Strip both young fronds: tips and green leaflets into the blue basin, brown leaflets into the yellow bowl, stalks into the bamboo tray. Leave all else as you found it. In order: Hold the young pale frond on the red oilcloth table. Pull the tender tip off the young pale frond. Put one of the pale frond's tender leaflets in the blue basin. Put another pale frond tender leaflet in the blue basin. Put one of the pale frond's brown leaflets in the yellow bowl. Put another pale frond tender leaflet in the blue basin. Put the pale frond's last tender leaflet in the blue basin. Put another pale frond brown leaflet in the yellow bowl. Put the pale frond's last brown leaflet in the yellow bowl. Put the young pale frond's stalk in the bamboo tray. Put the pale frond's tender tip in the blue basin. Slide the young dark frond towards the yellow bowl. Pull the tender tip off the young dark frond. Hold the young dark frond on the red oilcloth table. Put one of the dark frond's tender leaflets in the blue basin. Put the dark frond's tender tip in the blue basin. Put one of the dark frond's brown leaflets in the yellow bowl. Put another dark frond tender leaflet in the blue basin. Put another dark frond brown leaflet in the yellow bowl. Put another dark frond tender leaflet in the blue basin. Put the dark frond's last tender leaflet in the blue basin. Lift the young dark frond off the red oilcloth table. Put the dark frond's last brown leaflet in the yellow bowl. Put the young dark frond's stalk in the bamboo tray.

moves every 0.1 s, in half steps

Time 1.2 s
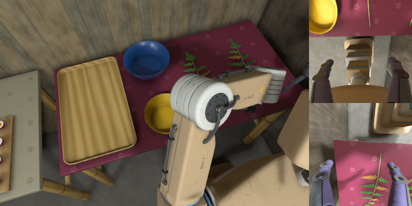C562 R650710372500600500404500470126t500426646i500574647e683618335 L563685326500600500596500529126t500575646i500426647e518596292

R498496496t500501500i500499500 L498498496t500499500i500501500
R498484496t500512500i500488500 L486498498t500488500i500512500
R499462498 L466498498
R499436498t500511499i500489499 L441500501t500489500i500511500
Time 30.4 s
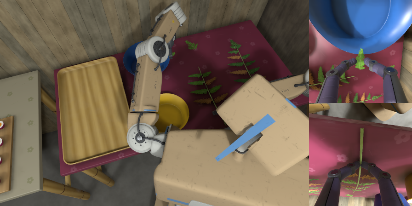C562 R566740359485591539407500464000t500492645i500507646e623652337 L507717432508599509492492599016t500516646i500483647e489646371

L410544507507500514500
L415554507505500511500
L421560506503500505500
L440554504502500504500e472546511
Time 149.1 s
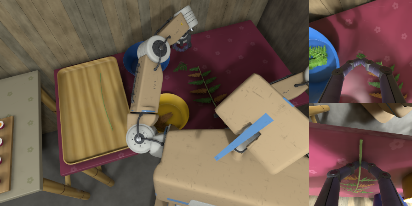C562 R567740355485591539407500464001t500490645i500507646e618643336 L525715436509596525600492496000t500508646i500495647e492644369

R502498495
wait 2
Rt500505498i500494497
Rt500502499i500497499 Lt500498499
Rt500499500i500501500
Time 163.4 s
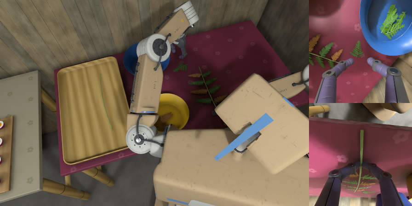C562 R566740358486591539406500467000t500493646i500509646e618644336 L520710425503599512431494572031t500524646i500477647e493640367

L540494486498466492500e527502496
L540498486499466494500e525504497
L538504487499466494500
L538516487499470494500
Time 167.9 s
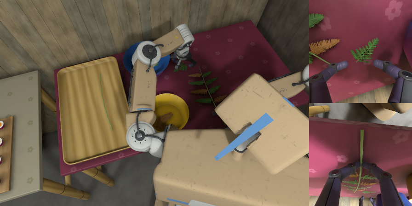C562 R566740358486591539406500467000t500493646i500509646e618644336 L528738431511596525408500539055t500536635i500465635e485656373

L493526510
L494526507
L495516504
hold
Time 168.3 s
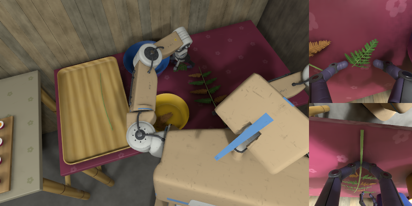C562 R566740358486591539406500467000t500493646i500509646e618644336 L527743433511596525408500539055t500536635i500465635e486660374

L500498496
hold
hold
L501498497t500497496i500502498
L499500498t500497499i500505499
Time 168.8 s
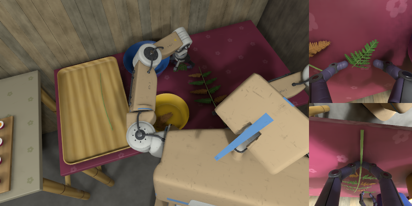C562 R566740358486591539406500467000t500493646i500509646e618644336 L527743432511596525408500539054t500535634i500465635e485660374

L499502498t500499499i500503497
L499502498t500500501i500501500
L501502497t500498500i500503499
L501504497t500497500i500504499
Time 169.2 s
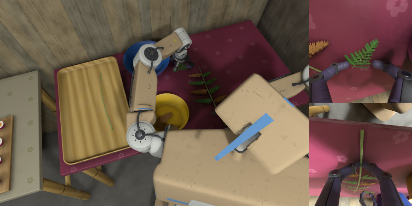C562 R566740358486591539406500467000t500493646i500509646e618644336 L527744433511596526408500539049t500533633i500468633e486661374

Li500505498
Lt500498499
Lt500498498i500502498
Lt500499498i500499499
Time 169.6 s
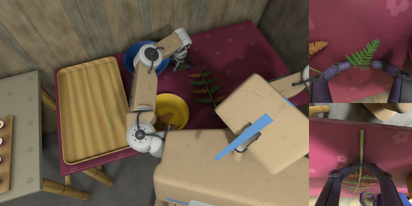C562 R566740358486591539406500467000t500493646i500509646e618644336 L527744433511596526408500539043t500531631i500472631e486661374

hold
hold
hold
L500498496
L500500496
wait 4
Lt500498500i500503499
Lt500497500i500505499
Lt500496500i500506499
hold
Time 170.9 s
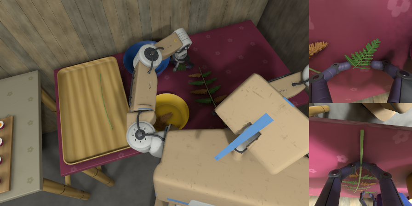C562 R566740358486591539406500467000t500493646i500509646e618644336 L527745433511596525408500539042t500530630i500472630e486661374

hold
L500492496t500496499
L500486496
L501480497
L501476497
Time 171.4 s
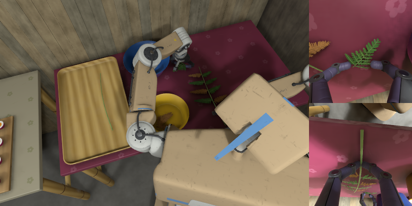C562 R566740358486591539406500467000t500493646i500509646e618644336 L527743433511596525408500539041t500529630i500472630e485660374

L501468497t500496499i500506498
L499460498
L498454496
L498450496
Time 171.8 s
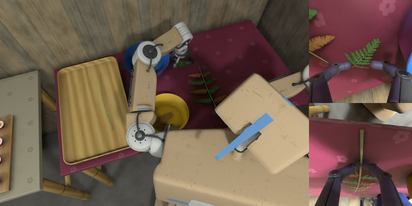C562 R566740358486591539406500467000t500493646i500509646e618644336 L527735433511596526408500539040t500529630i500472630e485655373

L496448495
L495448498
L494448496
L491450495499498503500
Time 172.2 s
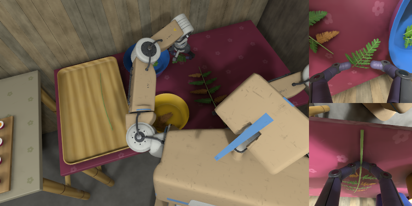C562 R566740358486591539406500467000t500493646i500509646e618644336 L525724433511596526408500539040t500529630i500472630e485649372

L488450497497498504500
L481452498
L474456497497500504500
L468462497495500504500
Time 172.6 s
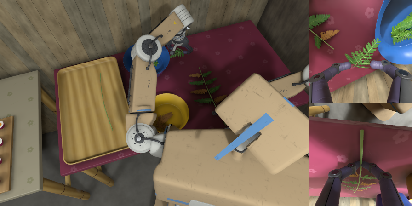C562 R566740358486591539406500467000t500493646i500509646e618644336 L521714433509597524408499538040t500529630i500472630e486644370

L463472497494500505500
L457482498494500505500
L454496497494500505500
L454508495494500507500
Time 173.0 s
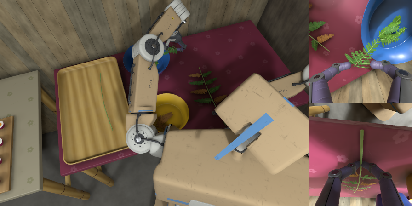C562 R566740358486591539406500467000t500493646i500509646e618644336 L512711433506598519408498539040t500529630i500473630e487643369

L454516497494500507500
L456522496495500504500
L459526497495498504500
L459528497495498504500
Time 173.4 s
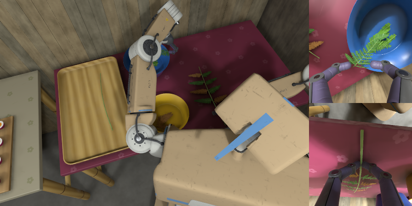C562 R566740358486591539406500467000t500493646i500509646e618644336 L502716434502599515408496538040t500529630i500473630e485646370

L465530496497500504500
L464532495497500504500
L464534495
L467534496499500503500
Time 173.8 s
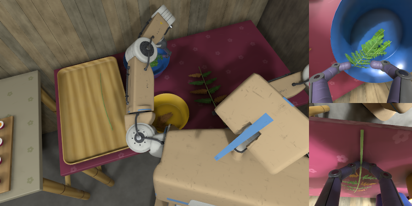C562 R566740358486591539406500467000t500493646i500509646e618644336 L494723434500599513408495538040t500529630i500473630e480649372

L470534497
L470534497
L471534496
L476534496
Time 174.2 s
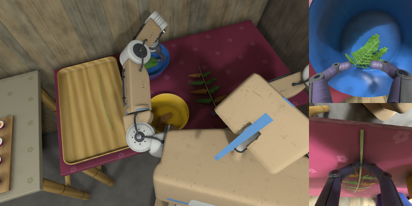C562 R566740358486591539406500467000t500493646i500509646e618644336 L487732434500599512408495539040t500529630i500473630e474653372

L480526496
L487518495
L494506496
L498500496
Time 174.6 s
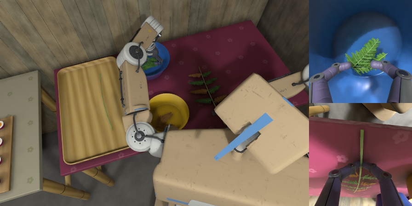C562 R566740358486591539406500467000t500493646i500509646e618644336 L484736434500599512408495539040t500529630i500473630e472656373

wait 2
Lt500497499i500504498
Lt500499500i500502500
Lt500501500i500499500
Lt500504500i500496500
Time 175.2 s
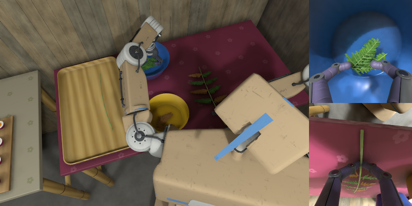C562 R566740358486591539406500467000t500493646i500509646e618644336 L484737434500599512408495538040t500529630i500472631e471656373

Lt500506502i500494502
Lt500506504i500493505
Lt500503503
Li500497503
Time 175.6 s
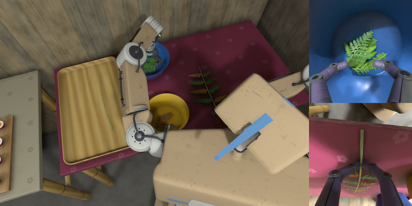C562 R566740358486591539406500467000t500493646i500509646e618644336 L484736434500599512408495538054t500536634i500465635e471656373

hold
hold
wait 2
L502474495
L502450495
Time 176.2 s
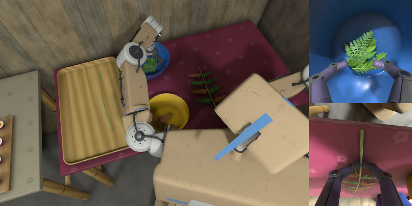C562 R566740358486591539406500467000t500493646i500509646e618644336 L484735434500599513408495538054t500535634i500464635e472655372

L502424495e530462493
L502410495
L502418495
L502442495
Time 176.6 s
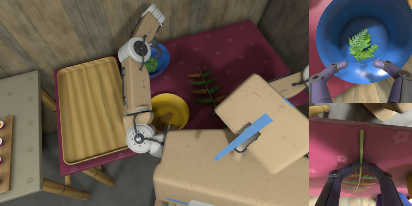C562 R566740358486591540406500467000t500493646i500509646e618644336 L484718434500599513408495538054t500535634i500464635e476646370

L502470495
L502490495
hold
hold
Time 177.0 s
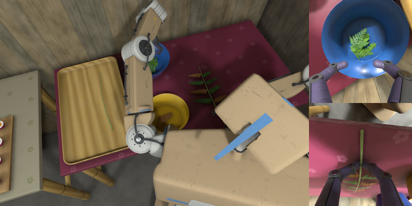C562 R566740358486591539406500467000t500493646i500509646e618644336 L484714434500599512408495538054t500535634i500464635e479645370

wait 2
L499498494
L498500492
hold
L501498493
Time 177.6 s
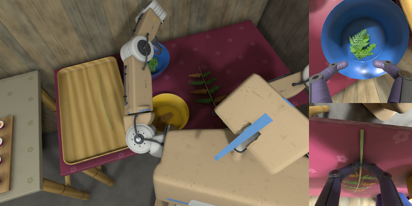C562 R566740358486591539406500467000t500493646i500509646e618644336 L484715434500599512408495538054t500535634i500464635e478645370

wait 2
Lt500502502i500498502
Lt500511508i500490507
Lt500524512i500476511
Lt500531510i500472510
Lt500524505i500476505
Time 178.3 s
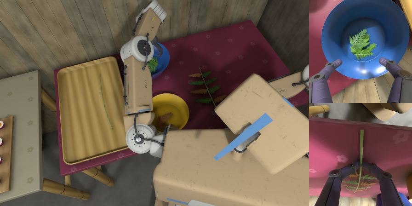C562 R566740358486591539406500467000t500493646i500509646e618644336 L484715434500599512408495538098t500558646i500443646e478645370

Lt500516501i500483501
Lt500508499i500491499
hold
hold
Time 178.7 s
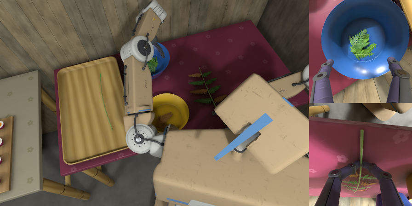C562 R566740358486591539406500467000t500493646i500509646e618644336 L484715434500599512408495538126t500574646i500426647e478645370

L517498490t500488500i500512500
L533498485t500486500
L540496481500502500500t500488500i500511500
L542496480500506500500t500493499i500510499
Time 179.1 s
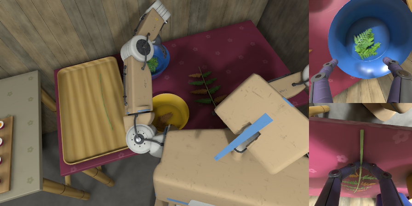C562 R566740358486591539406500467000t500493646i500509646e618644336 L489715432500599512408495539106t500561646i500438647e478644369

L545498479500512500500t500495500i500511500
L543498480497516499500t500495500i500511500
L542498482497520499500t500494500i500512500
L542500482499524498500t500493500i500512500e517492499
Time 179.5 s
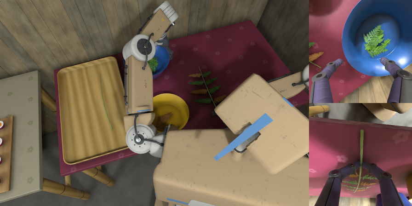C562 R566740358486591539406500467000t500493646i500509646e618644336 L499715429501599511413495550088t500555646i500450647e480643369

L542500482499524498500t500492500i500512500
L543498480499526498500t500492500i500512500
L544500481497526499500t500492500i500512500
L545500483497528499500t500493500i500512500
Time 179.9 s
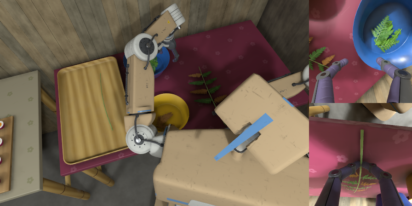C562 R566740358486591539406500467000t500493646i500509646e618644336 L508715426504599510424496565064t500545646i500464647e483641368

L543502484499528498500t500493500i500512500
L544502481499528498500t500489500i500507500
L542502480497528499500t500488500i500505500
L542504482497528499500t500488500i500504500
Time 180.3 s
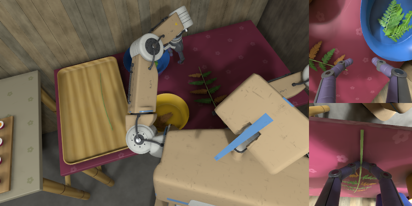C562 R566740358486591539406500467000t500493646i500509646e618644336 L518716423506600507440498580042t500533646i500475647e488641368

L542506482499528498500t500495500i500502500
L542506482499530498500t500497499i500508498
L542506482497530499500t500495500i500501500
L541508483497530499500t500497499i500504499
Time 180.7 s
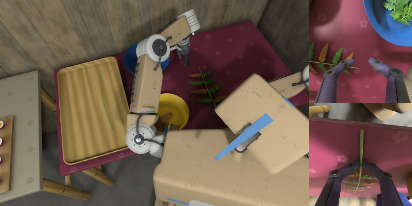C562 R566740358486591539406500467000t500493646i500509646e618644336 L527718419508600504459500591030t500526646i500480646e493642368

L542510485499530498500t500494499i500507498
L541512483499530498500t500499500i500501500
L541514483499528498500t500499501i500497501
L539516484499528498500
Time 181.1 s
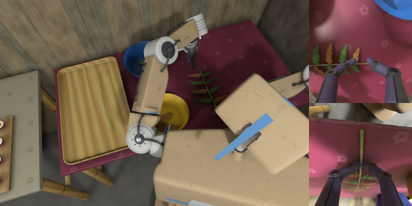C562 R566740358486591539406500467000t500493646i500509646e618644336 L536721416509600501481501598024t500523646i500482646e499644367

L535520486499526498500i500496501
L533524487499524498500
L527530487499516498500
L522536490
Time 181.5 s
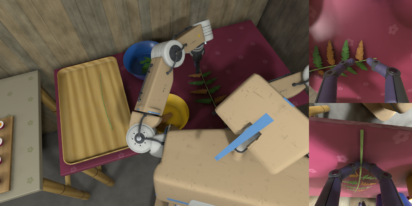C562 R566740358486591539406500467000t500493646i500509646e618644336 L543727414510599498498502600028t500523646i500479647e505647367

L512542492500502500500
L506546495
L502544495
L498536496
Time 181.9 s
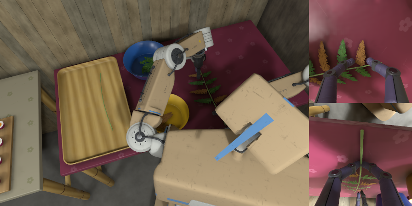C562 R566740358486591539406500467000t500493646i500509646e618644336 L545737413510599497499503600028t500523646i500478647e506654369

L499520498
hold
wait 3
L498496496
L496496497
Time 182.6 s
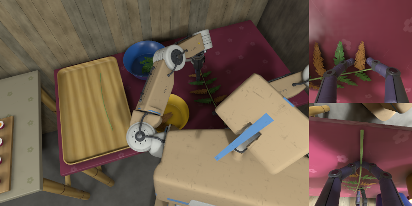C562 R566740358486591539406500467000t500493646i500509646e618644336 L545740414510599498499502600028t500523646i500478647e506655369

L497496499
hold
hold
hold
L499496494t500495500i500505500
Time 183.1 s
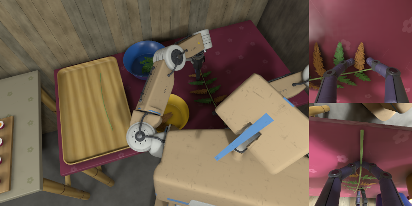C562 R566740358486591539406500467000t500493646i500509646e618644336 L545740414510599498499502600028t500523646i500478647e506655369

hold
L497496495t500495500i500505500
Lt500495500i500505500
Lt500497499i500505499
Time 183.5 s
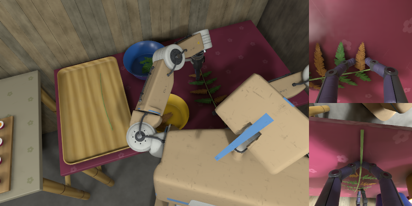C562 R566740358486591539406500467000t500493646i500509646e618644336 L545740414510599498499502600020t500518647i500482647e505655369

L500498496t500497498i500505498
hold
hold
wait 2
Lt500494498i500508497
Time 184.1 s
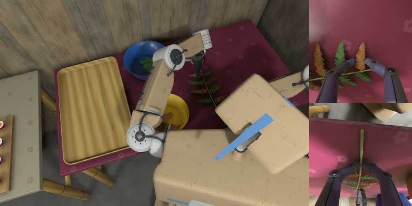C562 R566740358486591539406500467000t500493646i500509646e618644336 L545740413510599498499502600019t500518646i500483647e505655369

Lt500493498i500510497
hold
Lt500493498
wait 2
L499498498
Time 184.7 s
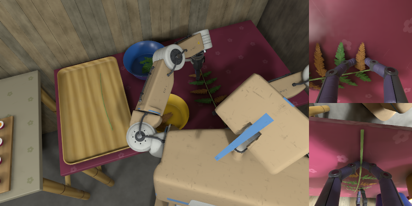C562 R566740358486591539406500467000t500493646i500509646e618644336 L545740413510599498499502600018t500518646i500483647e505655369

L497498499
L498496501
L496494502
L495494504
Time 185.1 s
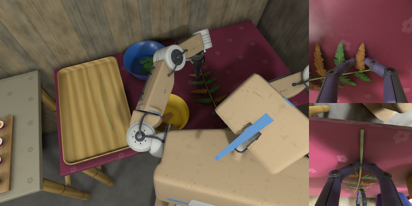C562 R566740359486591540406500467000t500493646i500509646e618644336 L545740414510599498499503600018t500517646i500482647e506655369

L496494506
Rt500506498 L496492506i500511496
L496486506
L495472498
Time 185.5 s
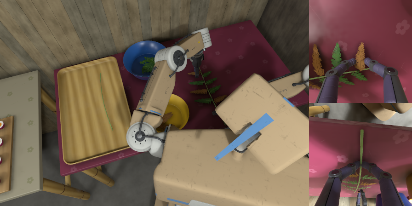C562 R566740358486591539406500467000t500492646i500509646e618644336 L544738417510599498499503600018t500517646i500483647e507656369

L491458485
L478442462499496503500
L466434441497494504500
L457442427496492506500
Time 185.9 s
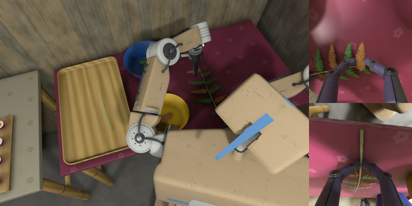C562 R566740358486591539406500467000t500492646i500509646e618644336 L540727410509600498497502600018t500517646i500483647e498645368

L453452418493490508500
L452464416493490508500
L449472414493490510500
L447480410492490511500e445476486
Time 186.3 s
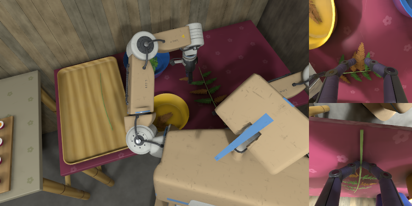C562 R566740358486591539406500467000t500492646i500509646e618644336 L529719392504600496489505599018t500517646i500483647e481636366

L449488411491490509500e449482486
L449498411493490508500e450490488
L449506411493490508500e455486484
L450518413493492508500e458494486
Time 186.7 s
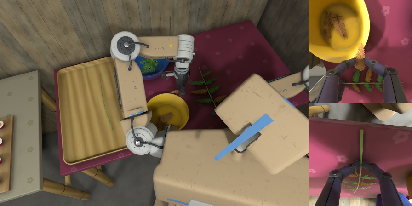C562 R566740358486591539406500467000t500492646i500509646e618644336 L518719374499600492481508598018t500517646i500483647e469632362

L451530415493492508500e463510495
L455548424e468528508
L462560434e475542518
L476556454496498502500
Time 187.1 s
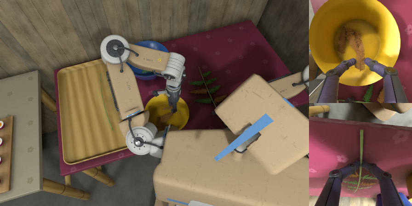C562 R566740358486591539406500467000t500492646i500509646e618644336 L508729358496599490478509597018t500517646i500483647e461637363

L487544473
L495526485
hold
hold
